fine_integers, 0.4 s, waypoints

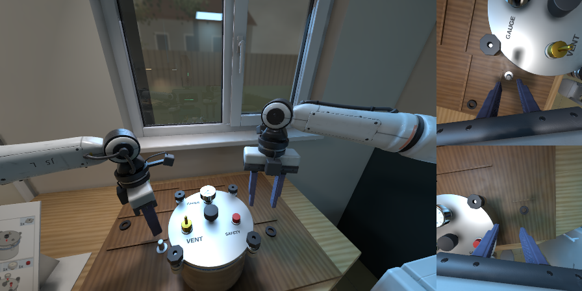R 476 -163 190, 0 1 -100, -18 -98 -1, 52. L 472 154 132, 4 -7 -100, -87 -49 0, 38. Base. Camera 162 -7 516, 91 -7 -41, -8 -100 0
47608,-16345,18986,-31223,2757,-21,5186,47195,15408,13176,26763,-15573,1159,3793,0,0,0

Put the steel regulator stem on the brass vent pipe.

50252,-22695,14484,-31196,4055,3,5186,47349,15539,8667,26565,-15300,1802,4000,-4,6,0
